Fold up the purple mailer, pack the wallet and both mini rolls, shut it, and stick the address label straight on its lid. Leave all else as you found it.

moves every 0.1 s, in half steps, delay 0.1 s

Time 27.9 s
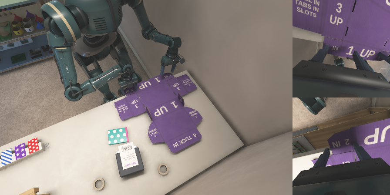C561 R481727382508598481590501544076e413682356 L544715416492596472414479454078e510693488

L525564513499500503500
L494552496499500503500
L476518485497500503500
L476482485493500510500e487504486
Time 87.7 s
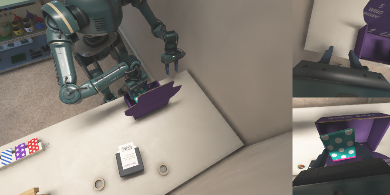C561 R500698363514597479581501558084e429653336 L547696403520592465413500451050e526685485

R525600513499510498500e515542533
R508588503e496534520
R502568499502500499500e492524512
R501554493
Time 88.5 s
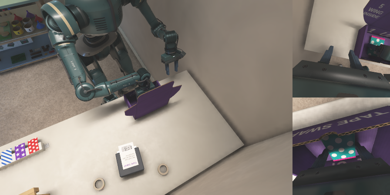C561 R508725364512597477587500548084e435664345 L547696403520592465413500451050e526685485

R501502497
hold
R500500500
R499500503500500500513
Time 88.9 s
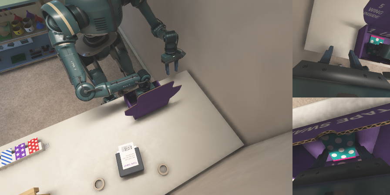C561 R509726364512597478587500549084e435664345 L547696403520592465413500451050e526685485

hold
R500500500
hold
R500476500
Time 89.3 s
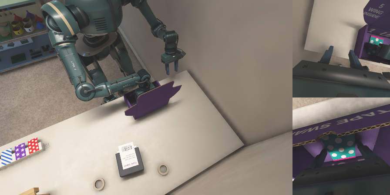C561 R509726364512597478587500549097e435664345 L547696403520592465413500451050e526685485

R498426505
R494386507500500500503e506460475
R487376506e507452473
R470390492498500501500
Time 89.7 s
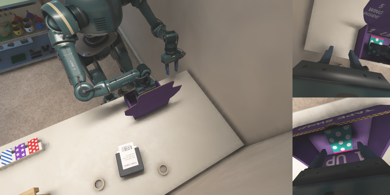C561 R508713365512597478587500549098e435660343 L547696403520592465413500451050e526685485

R440420463497500499500
R413448438497500497494
R401466426
R399476427496502500491e380468466
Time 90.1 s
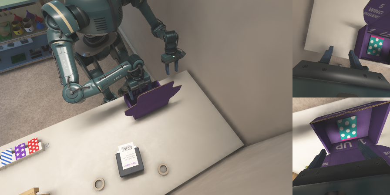C561 R497694358514596476587500549100e425652335 L547696403520591465413500451050e526685485

R401478426496502500500e375458475
R402480423495500498500
R408486417497500497492
R421498408497500499495
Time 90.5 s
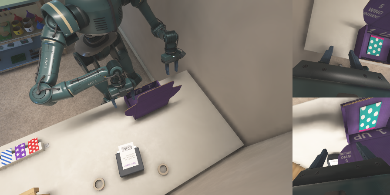C561 R476689342515595473587500548091e399644329 L547696403520591465413500451050e526685485

R444512396497500499500
R463526383497500499500
R475536380497500499500
R480538382496500500496
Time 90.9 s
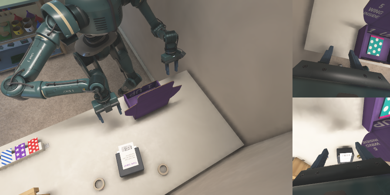C561 R463691321517594471587500549086e379637332 L547696403520591465413500451050e526685485

R482538381
R482538381497502499500
R482540381497502497500e515506495
R483540380497500497497
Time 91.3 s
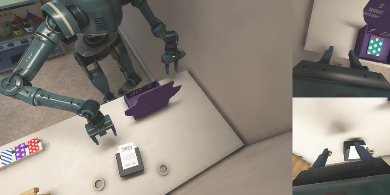C561 R458699296517594469587500549082e378637333 L547696403520592465413500451050e526685485

R484538382
R484538382497500499500
R483538380497500497500
R487536394497500497497
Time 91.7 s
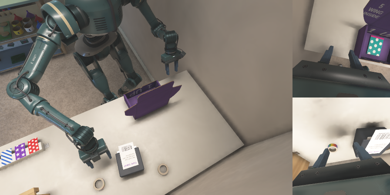C561 R454707270518593468587500549079e385641331 L547696403520591465413500451050e526685485

R491530416
R495520445
R500508476
R505502496
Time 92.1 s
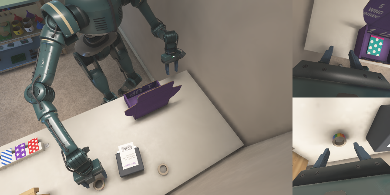C561 R450713251519592467587500549076e398645330 L547696403520592465413500451050e526685485

hold
hold
hold
hold
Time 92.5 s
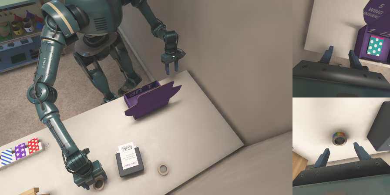C561 R451713251519592466587500548076e400645330 L547696403520592465413500451050e526685485

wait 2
R498530496
R499558492
R500560496
R501542497498500501495
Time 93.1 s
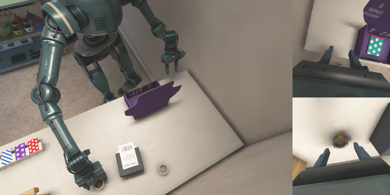C561 R450720250519592466587500548076e404648330 L547696403520591465413500451050e526685485

R500522500
R500512500500500500495
hold
R500502500500500500495
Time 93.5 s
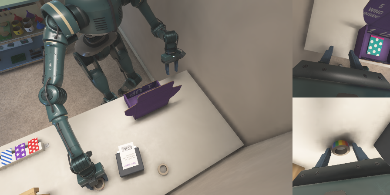C561 R451726250518592466587500549067e408651332 L547696403520592465413500451050e526685485

hold
R498502501500500500495
hold
R500500500500500500495
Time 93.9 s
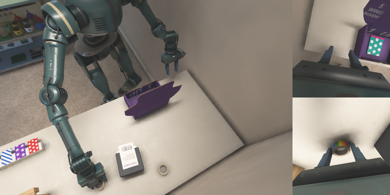C561 R451726250519592466587500549057e408651332 L547696403520592465413500451050e526685485

hold
R500500500500500500495
R499500498
R499500498500500500495
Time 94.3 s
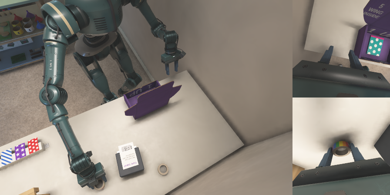C561 R450726250519592466587500549054e408651332 L547696403520592465413500451050e526685485

R500498500500500500504
hold
hold
hold
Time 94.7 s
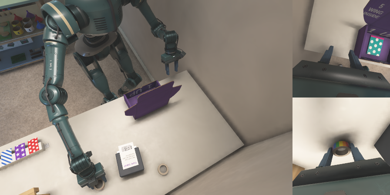C561 R450726250518592466587500549053e408651332 L547696403520592465413500451050e526685485

R499464513
R497430528e418462489
R493422549 L498500501
R497438576
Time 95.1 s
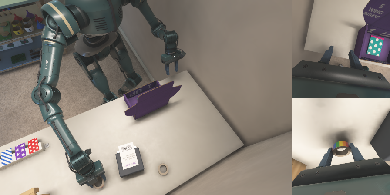C561 R450719252518592466587501549053e399647330 L547696402520592465413500451050e526685485

R496450598503500501500
R495452610
R494452614503500501500
R494450619503500501500
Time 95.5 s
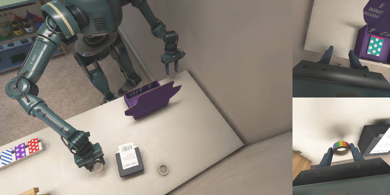C561 R449707271518592466587501548053e380639332 L547696403520592465413500451050e526685485

R499454619
R509462619504500500500
R523472619505500502500
R538484619
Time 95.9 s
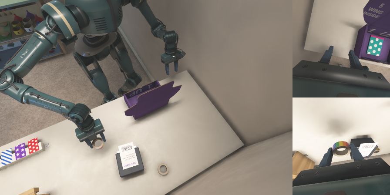C561 R450697296518593467587500548053e370632335 L547696403520592465413500451050e526685485

R552494615503500503500
R558498614505500502500e555534482
R559498612e568534480
R558500614503500503500
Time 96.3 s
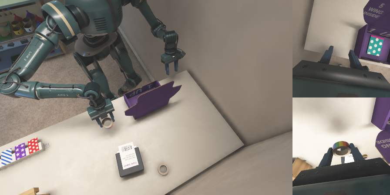C561 R459695321516594470588500548053e376637333 L547696403520592465413500451050e526685485

R560500613503500503500
R560500609505500502500
R570502602
R587502577503498503500
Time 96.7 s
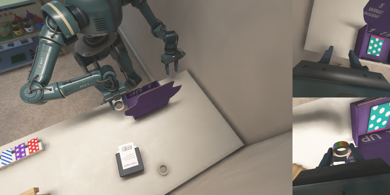C561 R472695345515595473588500548053e396647331 L547696403520592465413500451050e526685485

R606504551505498502500e626526518
R617510526505500502500e618512524
R612526511505500502500
R585562504
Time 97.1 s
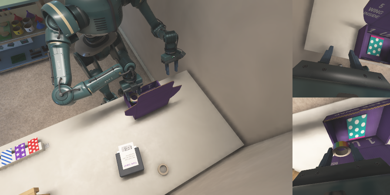C561 R493697357513596476588501548053e422653334 L547696403520591465413500451050e526685485

R553590500
R523588498
R505570498
R498556496
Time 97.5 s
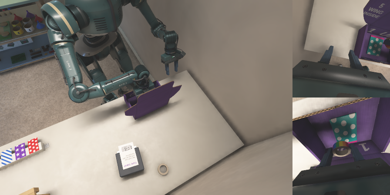C561 R506712357512597477587501548053e431659340 L547696403520592465413500451050e526685485

R497546499
R500530500
R499520498
hold
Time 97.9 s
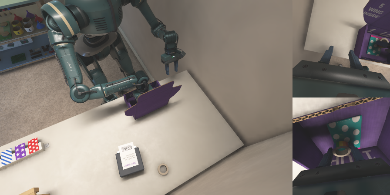C561 R506721357512597477587500549053e430663343 L547696403520592465413500451050e526685485

hold
hold
R500502500501500502513
hold
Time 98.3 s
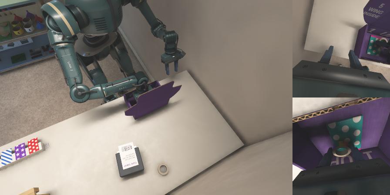C561 R506722357513596477587500549053e430663343 L547696403520591465413500451050e526685485

hold
hold
R500484500e501488493
R500442500e503474483
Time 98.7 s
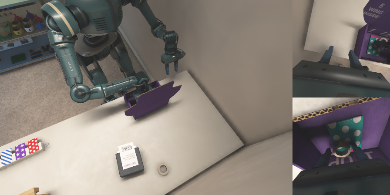C561 R506723357512597477587501549066e430663343 L547696403520592465413500451050e526685485

R497402497500502500504e503462477
R489386496e499458474
R473394488497502499500
R440426470495504498500
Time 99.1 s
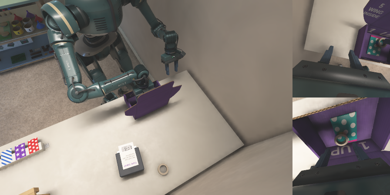C561 R505705357512597477588500548070e431656338 L547696403520592465413500451050e526685485

R410456457495508498500
R396474450495510498500
R394478449493510499500
R394480449493508499500e383460483
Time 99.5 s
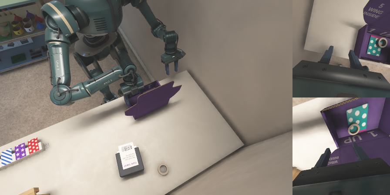C561 R489693349513595473590500544070e415651332 L547696402520591465413500451050e526685485

R394480449493508499503
R395480446492510497500
R400482438492510497500
R416482421493508499500
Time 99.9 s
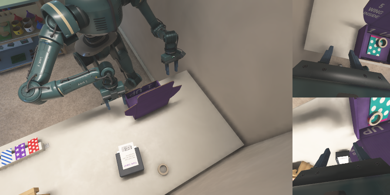C561 R466689338513593467593501538073e389642330 L547696403520591465413500451050e526685485

R434482407493508499500
R451482395495508498500
R461484388495508498500
R469486387495506498500
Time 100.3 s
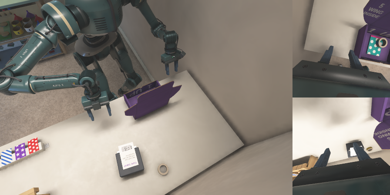C561 R451685319512591461595501532073e370631335 L547696403520591465413500451050e526685485

R468486385495506498500
R468484385495506498500
R468482385495508498503
R469484387493506499500
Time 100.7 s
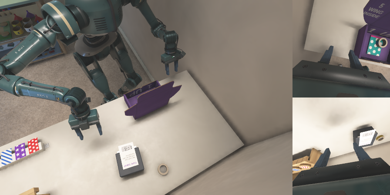C561 R444681295512590458596501528073e366627337 L547696403520592465413500451050e526685485

R470486389493506499500
R467486388495506498500
R470486393495506498500
R476488412495506498500e525504487
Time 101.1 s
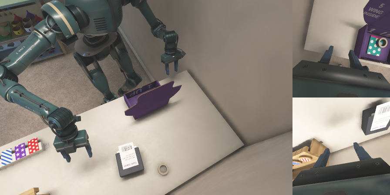C561 R437678271511588454597500523076e368628336 L547696403520591465413500451050e526685485

R487492442
R494494472
hold
hold
